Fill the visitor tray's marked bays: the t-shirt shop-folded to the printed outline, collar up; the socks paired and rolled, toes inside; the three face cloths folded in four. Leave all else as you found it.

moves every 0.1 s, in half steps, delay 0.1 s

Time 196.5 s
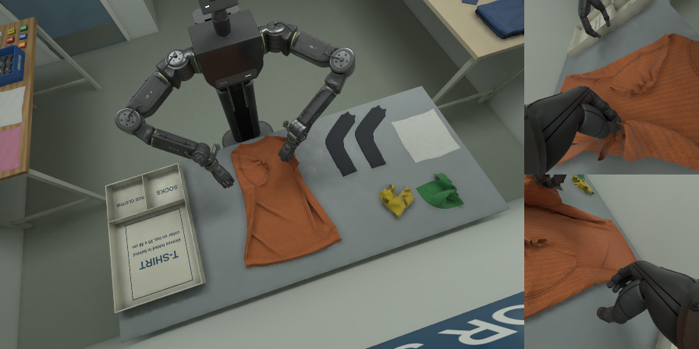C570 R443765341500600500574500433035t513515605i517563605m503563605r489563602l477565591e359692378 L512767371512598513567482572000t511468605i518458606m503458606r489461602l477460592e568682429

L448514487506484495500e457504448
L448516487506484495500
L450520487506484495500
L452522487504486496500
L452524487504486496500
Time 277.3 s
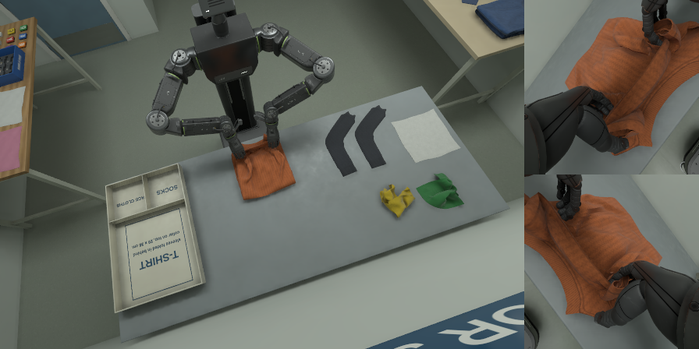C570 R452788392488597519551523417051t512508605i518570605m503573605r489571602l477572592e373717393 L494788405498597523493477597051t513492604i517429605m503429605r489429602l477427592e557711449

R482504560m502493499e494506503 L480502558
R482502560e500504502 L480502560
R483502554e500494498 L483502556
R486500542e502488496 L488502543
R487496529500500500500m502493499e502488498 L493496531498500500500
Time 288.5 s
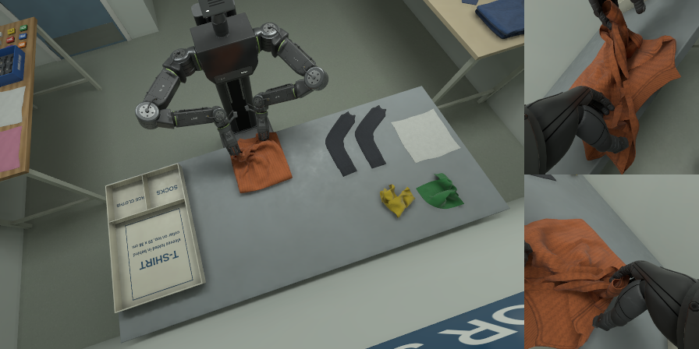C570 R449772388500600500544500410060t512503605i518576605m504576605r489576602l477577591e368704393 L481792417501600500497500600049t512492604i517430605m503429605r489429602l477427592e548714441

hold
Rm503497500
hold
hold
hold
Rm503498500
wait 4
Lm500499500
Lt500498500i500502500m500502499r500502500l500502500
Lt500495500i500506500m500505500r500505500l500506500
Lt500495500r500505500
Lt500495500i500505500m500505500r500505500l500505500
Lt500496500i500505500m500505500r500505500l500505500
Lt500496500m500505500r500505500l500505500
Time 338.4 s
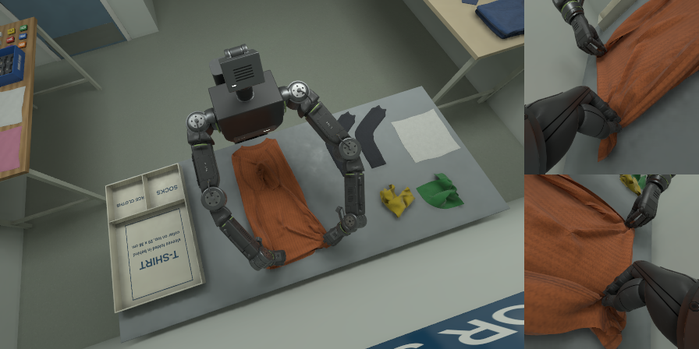C570 R499791255480598498597520510000t513533605i518542606m504544605r489538602l476540592e440724307 L560794276500600500581500559000t513469605i518458605m504458605r490461603l477460592e575727358

R509500505
R521502508500500502500
R529502511
R529502511
R519500510
hold
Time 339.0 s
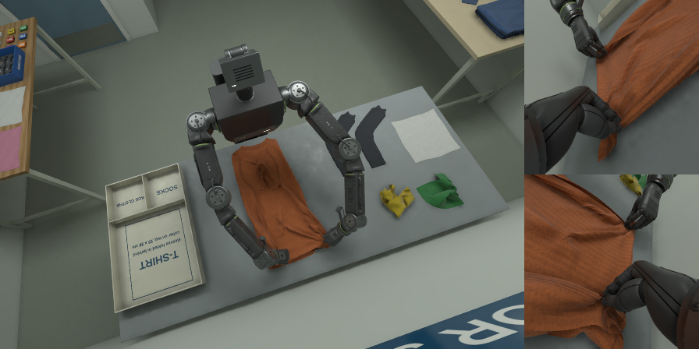C570 R502791256479598498597521510000t513533605i518542606m504544605r489538602l476540592e445725308 L560794276500600500581500559000t513469605i518458605m504458605r490461603l477460592e575727358

hold
hold
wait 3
R498500500
hold
hold
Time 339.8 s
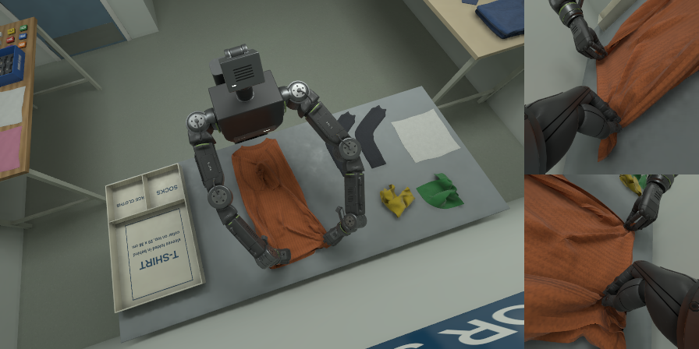C570 R504791257479598498597521510000t513533605i518542606m504544605r489538602l476540592e446725309 L560794276500600500581500559000t513469605i518458605m504458605r490461603l477460592e575727358

hold
Rt507543471m500487493
Rt505532482i498485492m499494496r499506501l499505501
Rt501507496i499503499m499506499r499512501l498513501
Rt500487500i499516501m501513500r499519501l500523500
Rt501483500i500518499m501515500r500518500l501518500
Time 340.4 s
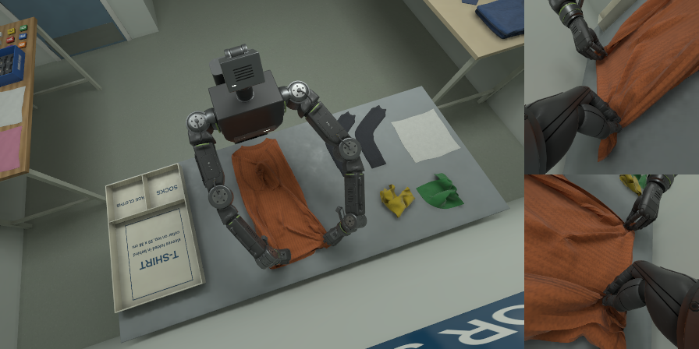C570 R504791257479598498597521510000t512533605i518543606m503545605r489541603l476542592e446725309 L560794276500600500581500559000t513469605i518458605m504458605r490461603l477460592e575727358

Rt501480500i500517498m501514500r501511499l502510499
Rt500491500i500507499m500506500r501506499l501503499
Rt500498500i500501500
hold
hold
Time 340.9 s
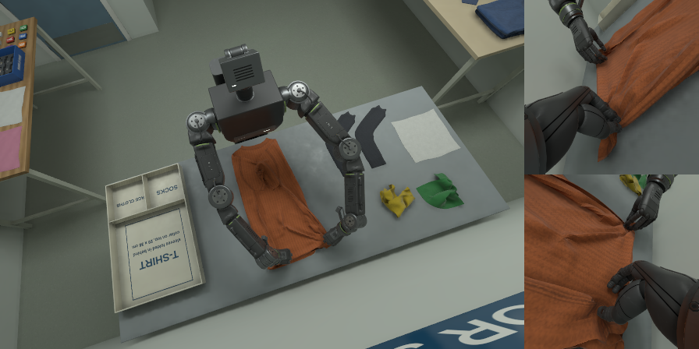C570 R504791257479598498597521510032t513517604i517562605m504561605r489561602l476562592e446725309 L560794276500600500581500559000t513469605i518458605m504458605r490461603l477460592e575727358

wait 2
R500492504499500494500
R505484506501504488500e473492491
R505474506500508480500e452490485
R500466504502512478500e442488486
R492456501500520480500
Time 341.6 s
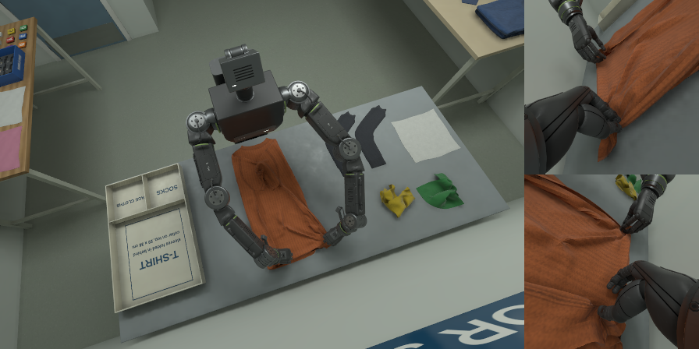C570 R505790257483599498598517509031t513518605i517561605m503561605r489561602l476562592e442724307 L560794276500600500581500559000t513469605i518458605m504458605r490461603l477460592e575727358

R482448498500530484500
R472444497499536486500
R463446496499538488500
R457456494501538490500
R455466492501538494500
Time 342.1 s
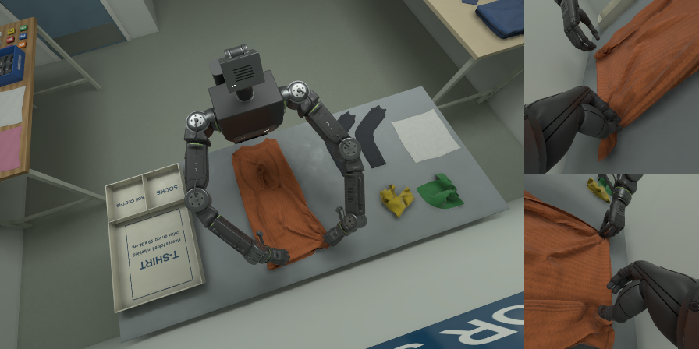C570 R503780257496600499599504489031t513518605i517561605m503561605r489561602l476562592e424718304 L560794276500600500581500559000t513469605i518458605m504458605r490461603l477460592e575727358

R449474493502538496500e442464502
R443478494500538498500
R435480492500540500500
R427482491500540500500
R419484490500540500500
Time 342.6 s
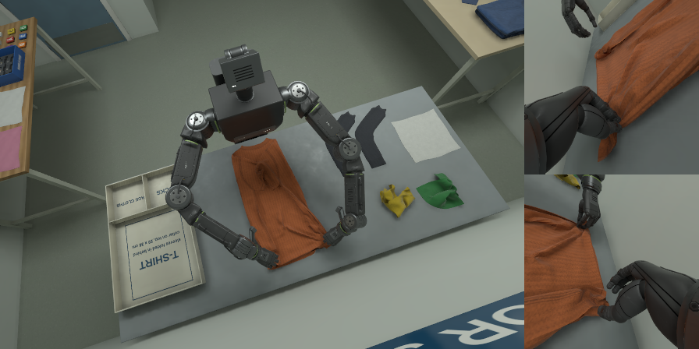C570 R492773255500600500592500461031t513518605i517561605m503561605r489561602l476562592e410710305 L560794276500600500581500559000t513469605i518458605m504458605r490461603l477460592e575727358

R413486490500538500500
R413490492502536500500e442478520
R417494492502534500500
R429496493500528500500
R443498496500522502500
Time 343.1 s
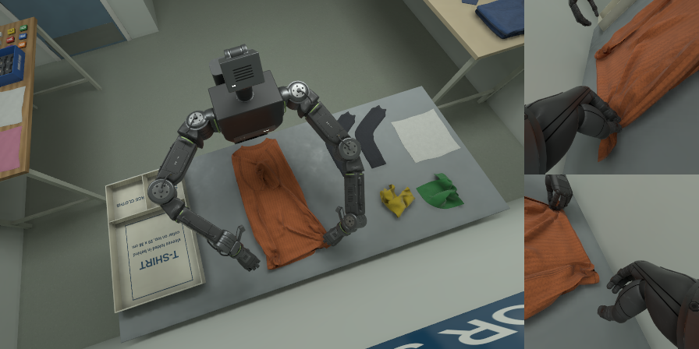C570 R474770252500600500577499436031t513518605i517561605m503561605r489561602l476562592e395704309 L560794276500600500581500559000t513469605i518458605m504458605r490461603l477460592e575727358

R466498497
R484498500500506500500
R496500500500502500500
hold
R500500502
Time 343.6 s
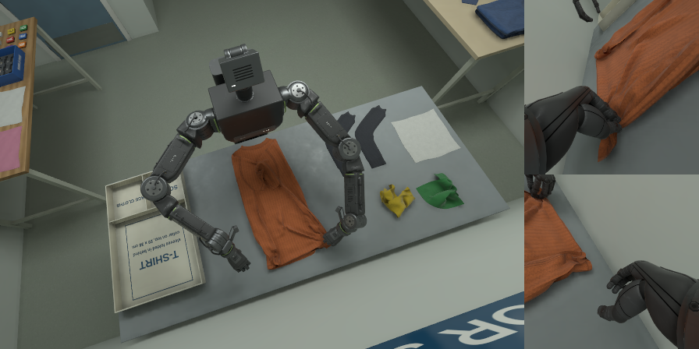C570 R464770251500600500568500427031t513518605i517561605m503561605r489561602l476562592e390704311 L560794276500600500581500559000t513469605i518458605m504458605r490461603l477460592e574727358

hold
L498504502
L498498502
L498490502500502500500
L496482502
L494472501500504500500
L490468499
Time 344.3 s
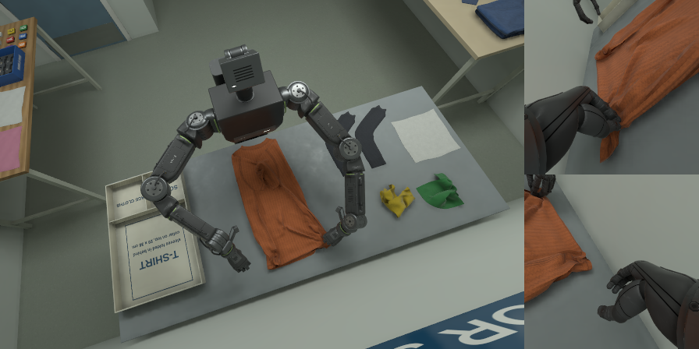C570 R464770251500600500568500427031t513518605i517561605m503561605r489561602l476562592e390704311 L560793276500600500582500558000t513466604i518458605m504459605r490461603l477460592e575726358

L488466499500504500500t507461472
L486470497500504498500
L482472496502506496500
L477474492504506496500
L471476491503508494500
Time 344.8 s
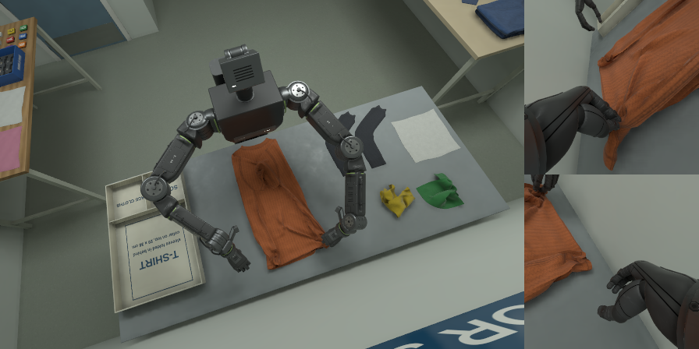C570 R464770251500600500568500427031t513518605i517561605m503561605r489561602l476562592e390704311 L557786275502600501584498555000t511464604i519458606m504459605r490461603l477460592e575723357

L467480489503508494500
L463484490503508492500
L463490492505506493500
L463494492505504491500
L465498489505504491500
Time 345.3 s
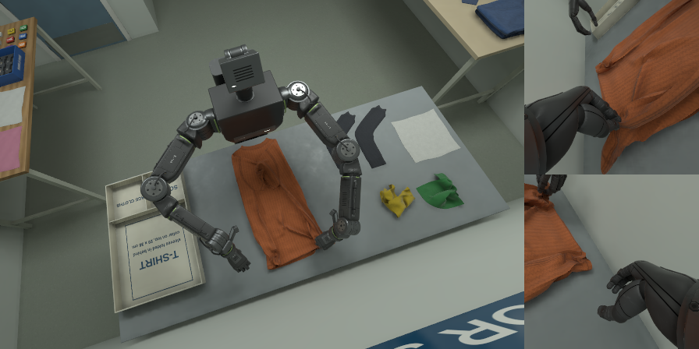C570 R464770251500600500568500427031t513518605i517561605m503561605r489561602l476562592e390704311 L550783273506600504586493550000t511464604i519458606m504458605r490461603l477460592e571720353

L465502489503504492500e461494470
L465506489503504494500e457496472
L465510491503504494500
L467510491503504494500
L469514491503502492500
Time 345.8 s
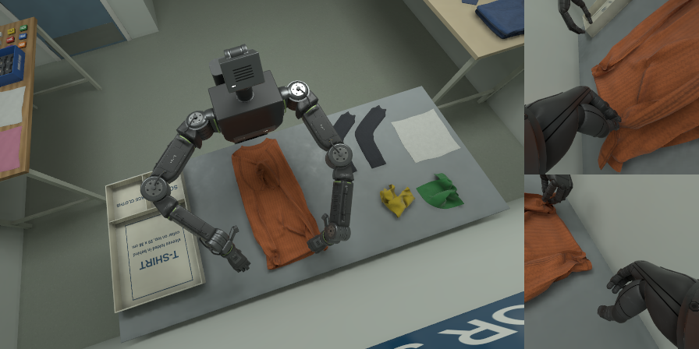C570 R464770251500600500568500427031t513518605i517561605m503561605r489561602l476562592e390704311 L543784270512599507587486547000t511464604i519458606m504458605r490461603l477460592e563719347

L469516493503502494500
L471518495501500494500
L476520496502500496500
L480522496
L484520498500500498500
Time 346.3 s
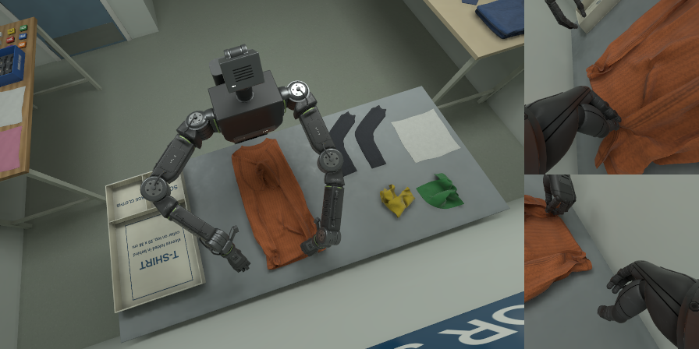C570 R464770251500600500568500427031t513518605i517561605m503561605r489561602l476562592e390704311 L536788267517598509587480546000t511464604i519458606m504458605r490461603l477460592e555721343

L488514499500500498500
L492508501
hold
hold
hold
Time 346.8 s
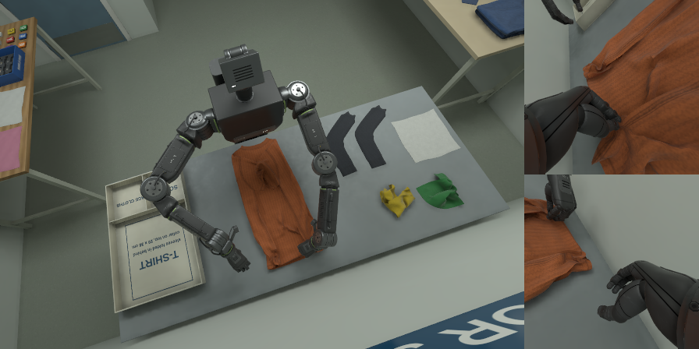C570 R464770251500600500568500427031t513518605i517561605m503561605r489561602l476562592e390704311 L534791266518598510586479546000t511464604i519458606m504458605r490461603l477460592e550723342

L501498506
hold
L498498504
L494498503
L488498501498500502500
L484498502498500504500
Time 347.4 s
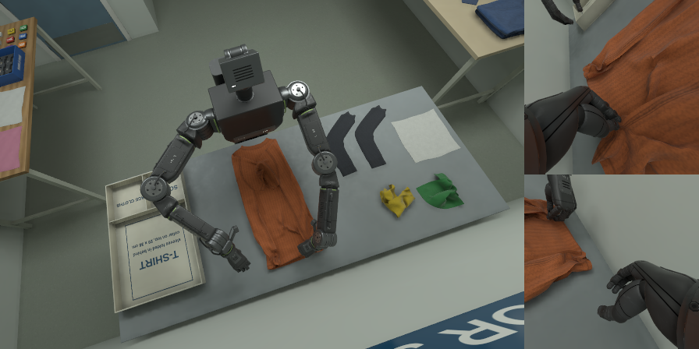C570 R464770251500600500568500427031t513518605i517561605m503561605r489561602l476562592e390704311 L534791266518598510586479546000t511464604i519458606m504458605r490461603l477460592e549723342

L480498500496500504500
L478498500496500504500
L476498498496500504500
L476498500497500506500
L480498500
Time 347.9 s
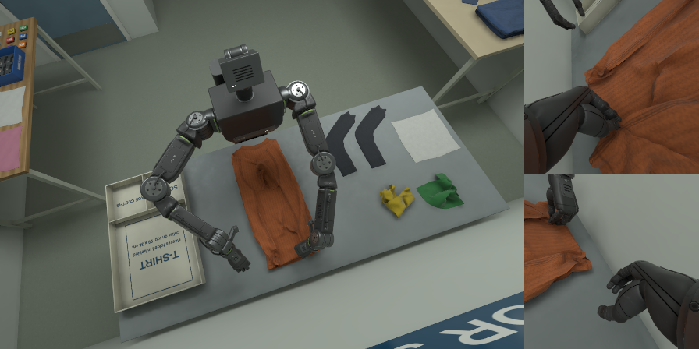C570 R464770251500600500568500427031t513518605i517561605m503561605r489561602l476562592e390704311 L529791265515599508587483546000t511464604i519458606m504458605r490461603l477460592e548724341

L482496500498500504500
L488496501
L494498503498500502500
hold
hold
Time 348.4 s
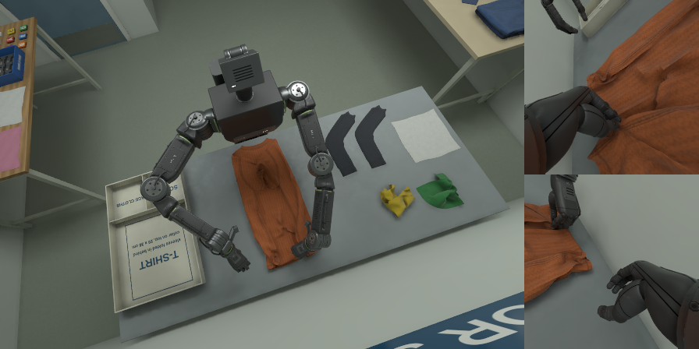C570 R464770251500600500568500427031t513518605i517561605m503561605r489561602l476562592e390704311 L525791264513599507587486546000t511464604i519458606m504458605r490461603l477460592e546725341

hold
L501498506
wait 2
Lt508462474i495526485
Lt506473484i497517491m500505496r499495500l499495501
Lt503497497i499498498m500492499r499488501l498485501
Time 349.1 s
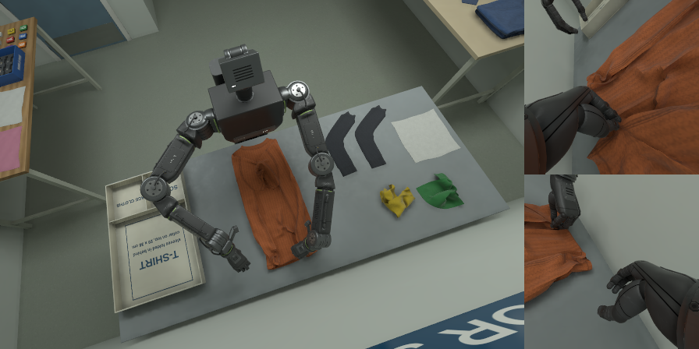C570 R464770251500600500568500427031t513518605i517561605m503561605r489561602l476562592e390704311 L525791264512599506587486546000t511464604i519458606m504458605r490461603l477460592e546725341

Lt501516501i499484501m500483501r499481501l500480500
Lt502519501i500481500m500486500r500483500l500483500
Lt502521501i499482499m500487500r501489499l501492499
Lt501509500i499492499m500494499r501494499l501495499
Lt500502500i499498500m500497500l501498499
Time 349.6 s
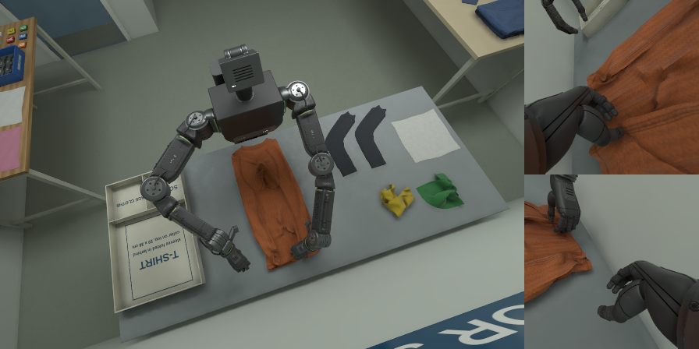C570 R464770251500600500568500427031t513518605i517561605m503561605r489561602l476562592e390704311 L525791264512599506588486546022t512477604i518443606m503443605r489443603l476440593e546725341

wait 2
Li500501500m500501500
hold
L501496506
L503496508
hold
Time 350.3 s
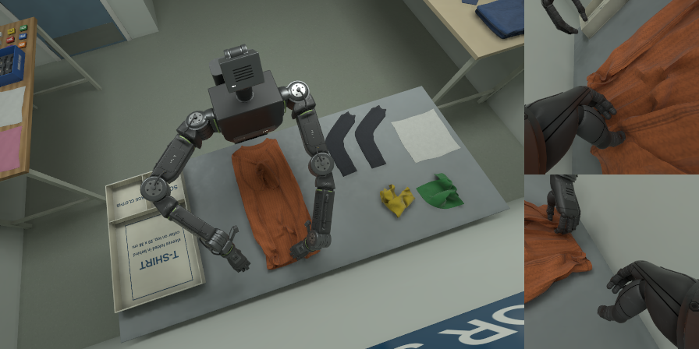C570 R464770251500600500568500427031t513518605i517561605m503561605r489561602l476562592e390704311 L525791264512599506588486546030t513482604i517440605m503440605r490439602l477438592e547725341

hold
hold
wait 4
L496488504498498504500
L494478503495496509500
L496464504493490513500
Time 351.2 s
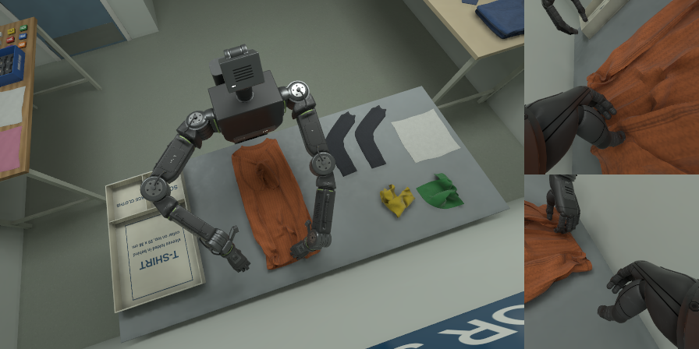C570 R464770251500600500568500427031t513518605i517561605m503561605r489561602l476562592e390704311 L526791264512599506587487547030t513482604i517440605m503440605r490439602l477438592e548724341

L503456506491482513500e560478518
L513450511493474511500e568468521
L524450516495468509500e571462529
L532452521495464507500e572460533
L539456524495464507500e568462536
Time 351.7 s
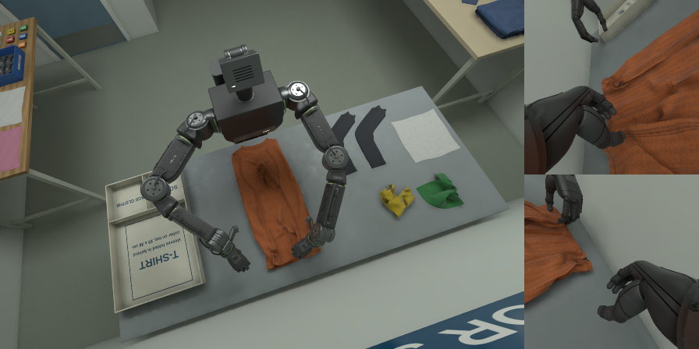C570 R464770251500600500568500427031t513518605i517561605m503561605r489561602l476562592e390704311 L526782265504600502580496559030t513482604i517440605m503440605r490439602l477438592e561719346

L543464526496464504500e560462538
L545470528498464504500e549462531
L547474528500464502500
L549476529500462502500
L553478531500462500500
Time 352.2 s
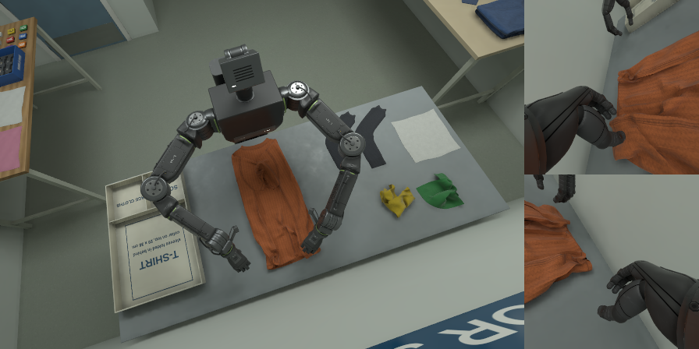C570 R464770251500600500568500427031t513518605i517561605m503561605r489561602l476562592e390704311 L535774270500600500561500579030t513482604i517440605m503440605r490439602l477438592e575709354

L557478533500462500500
L564480534500464500500
L566482536500464500500e530462537
L570484537500464500500
L574484539502462500500
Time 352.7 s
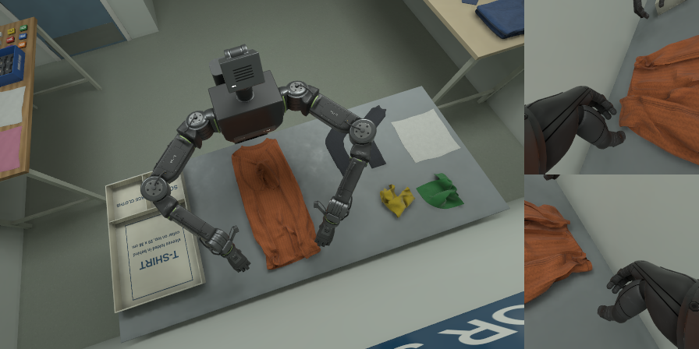C570 R464770251500600500568500427031t513518605i517561605m503561605r489561602l476562592e390704311 L547770276500600500539500592030t513482604i517440605m503440605r490439602l477438592e584700363

L579486543502462500500
L581488544500464500500
L579492543500466500500
L574494539500468500500e529510549
L562496534500474500500
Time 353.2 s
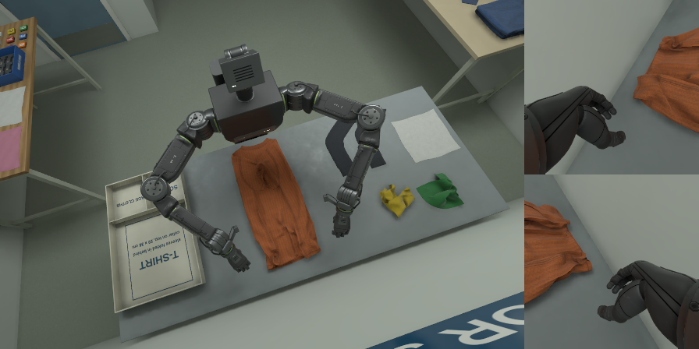C570 R464770251500600500568500427031t513518605i517561605m503561605r489561602l476562592e390704311 L566767285500600500509500600030t513482604i517440605m503440605r490439602l477438592e591696375

L549498527500480500500
L530498517
L515498509502494500500
hold
hold
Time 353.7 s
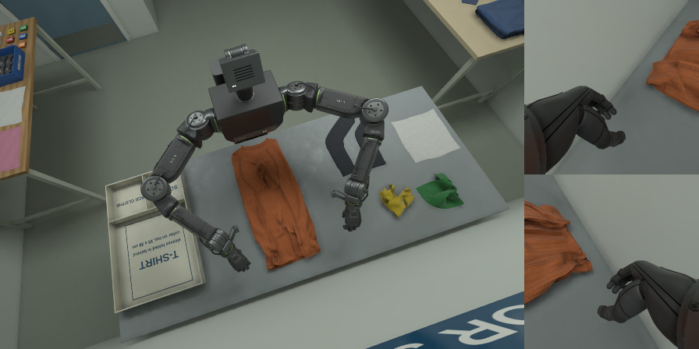C570 R464770251500600500568500427031t513518605i517561605m503561605r489561602l476562592e390704311 L575767290500600500495500600030t513482604i517440605m503440605r490439602l477437592e595697382

hold
L498498502
hold
L496498500
L496498498
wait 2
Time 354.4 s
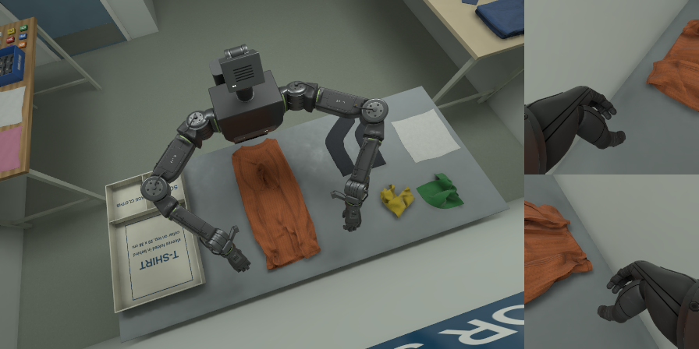C570 R464770251500600500568500427031t513518605i517561605m503561605r489561602l476562592e390704311 L575767290500600500495500600030t513482604i517440605m503440605r490439602l477437592e594697381

hold
hold
B494500500
B484499500
B473499500
L497492510498500498500 B462499500
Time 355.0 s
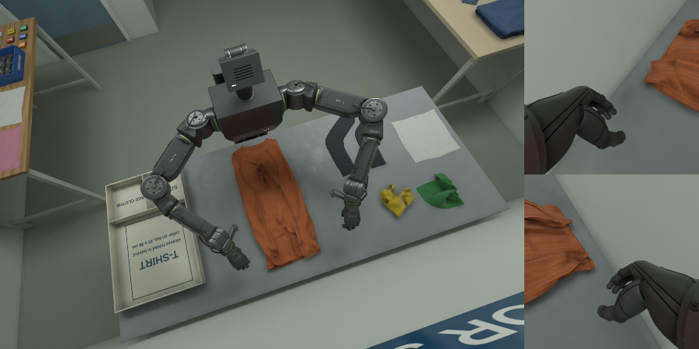C570 R464771253500600500568500427031t513518605i517561605m503561605r489561602l476562592e389704314 L575768291499600501495499600030t513482604i517440605m503440605r490439602l477437592e593697384

B453498500
B445498501
L498500502 B439498501
B435498500
B433497500
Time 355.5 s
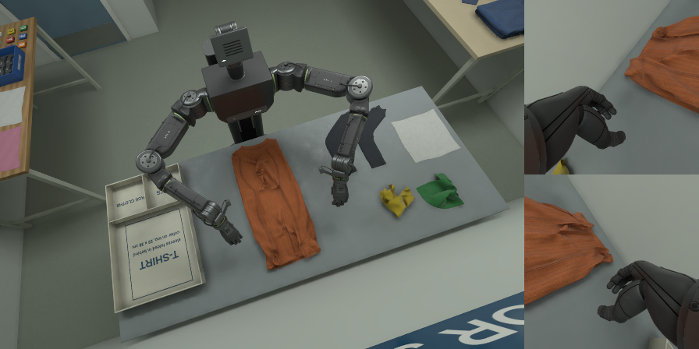C570 R454770281500600500568500427031t513518605i517561605m503561605r489561602l476562592e380704338 L565767320500600500495500600030t513482604i517440605m503440605r490439602l477437592e585697409

B433497500
B435498501
B439498501
B444498500
B452498500
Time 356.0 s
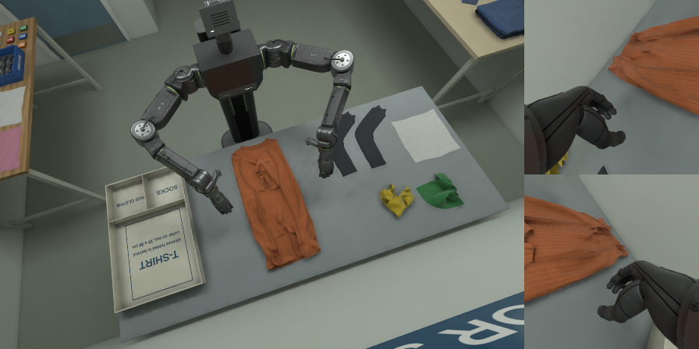C570 R443770311500600500568500427031t513518605i517561605m503561605r489561602l476562592e369704371 L554767350500600500495500600030t513482604i517440605m503440605r490439602l477437592e573697441

B461499500
B471499500
B482499500
hold
hold
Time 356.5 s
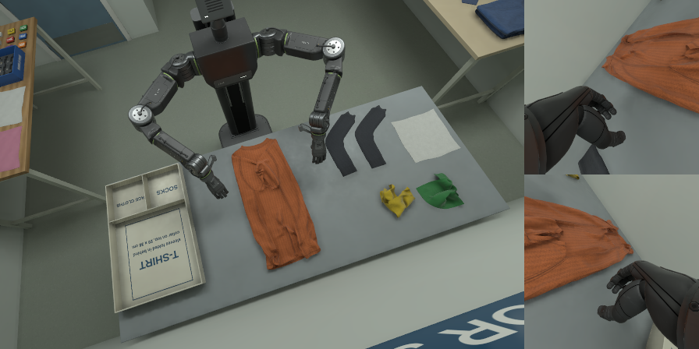C570 R436770329500600500568499427031t513518605i517561605m503561605r489561602l476562592e363704388 L547767368500600500495500600030t513482604i517440605m503440605r490439602l477438592e566698459

R502500500t500499500i500501500m500501500r500501500l500501500 L498500498t500501500i500499500m500499500r500499500l500499500 B500500500
R507498513500502500500t500494500i500506500m500506500r500506500l501506500 L484498504t500507500i500493500m500493500r500493500l500493500
R511494529498506500500t500490500i500509500m500510500r500510500l500510500 L465494511498498500500t500510500i500490500m500490500r500490500l500490500
R520496542500508500500i500508500 L445496513500496500500
R529502545500512500500t500495500l500505500 L433504511500494500500
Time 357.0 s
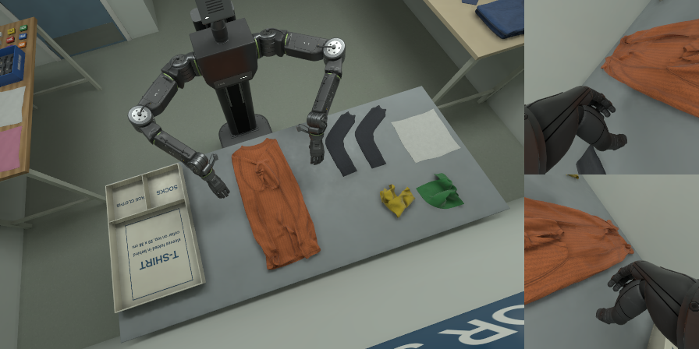C570 R438770332500600499567499426044t513511605i517568605m503568605r489568602l477570592e362704389 L544767369500600500494500600044t513489604i517432605m503432605r490431602l476430592e566697459

R535506551500514500500 L423508510500494500500
R536508557500514500500 L417510514500492500500
R534508563500514500500 L415512518500492500500e483500468
R532510561500516500500 L420514520500492500500
R530512559500516500500 L426518521500494500500
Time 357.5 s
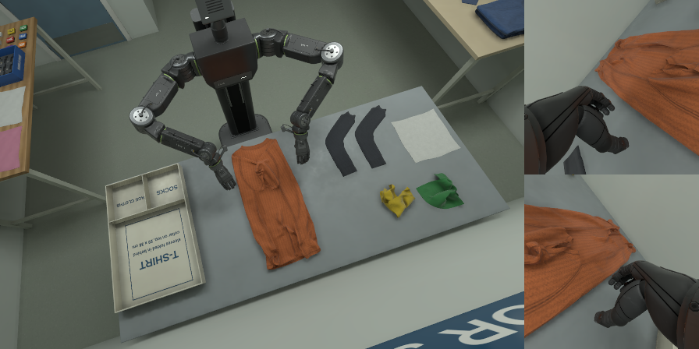C570 R445771343500600499559500419050t513508605i517570605m503571605r489571602l477573592e363704388 L527769371501600500488500599050t513492604i517430605m503430605r490429602l477428592e564698455

R526514556502516500500 L430520521500494502500
R523516554502516500500e521510492 L436522524500494502500
R519518554500516500500 L442524526500494502500
R515522553500516500500 L451526529500492500500
R511524551500514500500 L455528529500492500500
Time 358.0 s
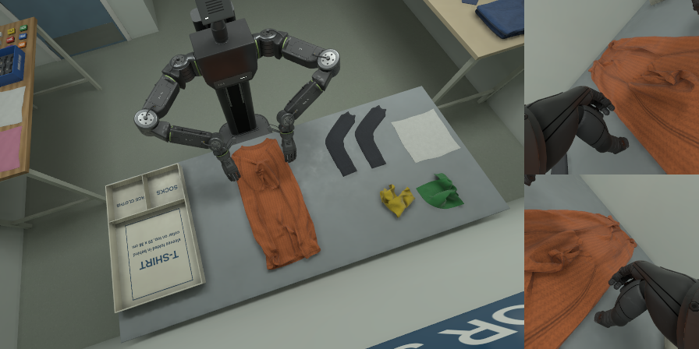C570 R450775355500600500548500412050t513508605i517570605m503571605r489571602l477573592e367707387 L513774376500600500483500599050t513492604i517430605m503430605r490429602l477428592e560701448

R507526550500512500500 L461532532500494500500
R503530548500510500500 L465536534500496500500
R501542548e508518497 L469546537e491528487
R501554546e514532499 L474554539e491532489
R499560534e514536499 L483558530e489534491
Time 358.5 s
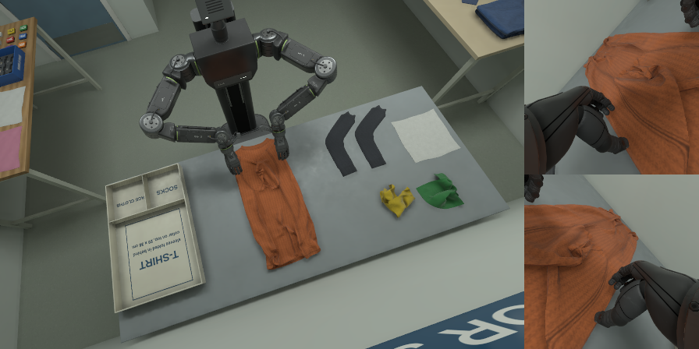C570 R452782365500600500541500409050t513508605i517570605m503571605r489571602l477573592e370712386 L505782383500600500480500598050t513492604i517430605m503430605r490429602l477428592e558707445

R498558522 L490558519e491534491
R499548510 L497548508e491532493
R498538504 L498538504e493524495
R500524502 L498524502
hold
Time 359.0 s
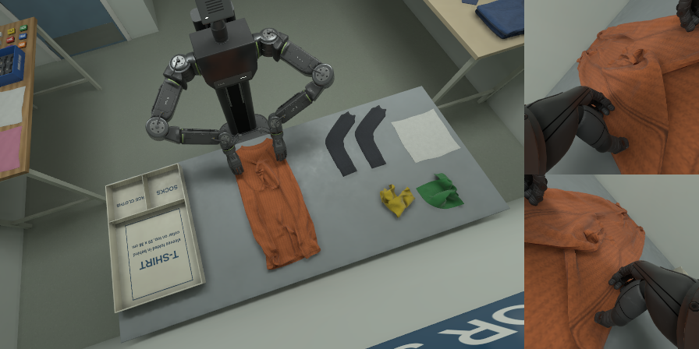C570 R452793369500600500541500409050t513508605i517570605m503571605r489571602l477573592e372719386 L503793386500600500480500598050t513492604i517430605m503430605r490429602l477428592e556713443

hold
hold
Rm500499501 Li501500500
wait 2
Lt501500501
Ri501500501 Lm500499501
R496502504 L498502504
R497502508t501500500 L497502508
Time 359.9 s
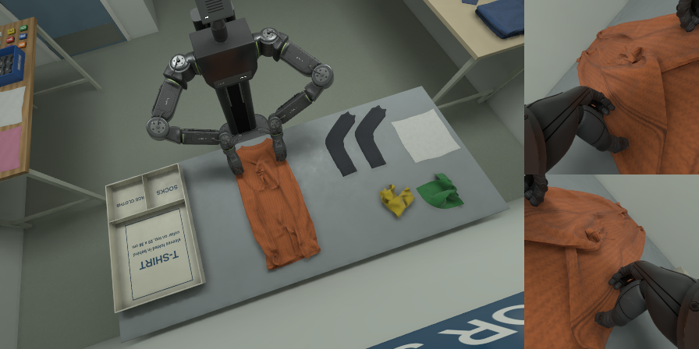C570 R452794369500600499541499409050t512508604i518571606m503571605r489571602l477573592e372720386 L503794386500600500480500598050t512492605i518430605m503430605r490429602l477428592e556714443

R495502515t501500500 L495502515t501500500
R492502521 L494502521r500501500
R491502527 L493502527
R489502531i500499499 L491502531
R489502533 L491502533m500501500
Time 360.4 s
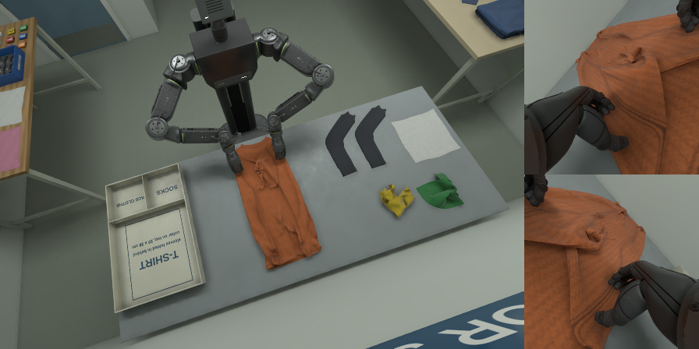C570 R450794372500600499541499409050t513509604i518571606m503571606r489571602l477573592e371720387 L502794389500600500480500598049t513491605i518429605m503428606r490429602l477428592e556715444

R489502533 L489502535i500501501
R489502533t500499500 L489502535t500502499m500501499
R489502533i499500500m500498500 L489502535
R489502533e496502502 L489502533i499501500
R489502533e498502502 L491502533t500502500m500501500
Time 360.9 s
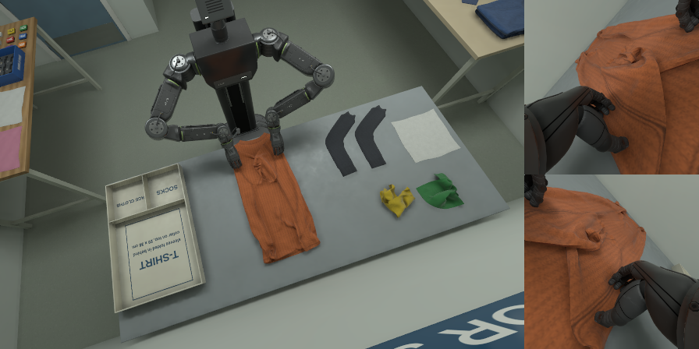C570 R448794379500600499541499409049t513509604i518570605m503571606r489571602l477573592e369722388 L500794396500600500480500598050t513492604i518429606m503429605r490429602l477428592e558716445

R487502533t500498500e496502502 L491502533
R489502533 L491502535
R489502533m500498499 L489502533i500501499e500502500
R489502531 L489502531
R491502527 L493500527r500500499
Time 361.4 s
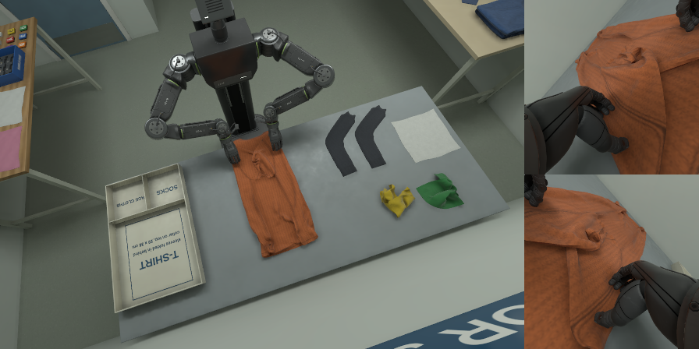C570 R447794385500600499541499409050t513508604i517570605m503570605r489571602l477573592e368722388 L498794402500600500480500598050t513492604i517429606m503429605r490429602l477428592e558718447

R492502523i501500501 L494502523
R496502517m500500501 L496502517i501500500r500499500
Rt500499500
Lm500500501
Lt499500501
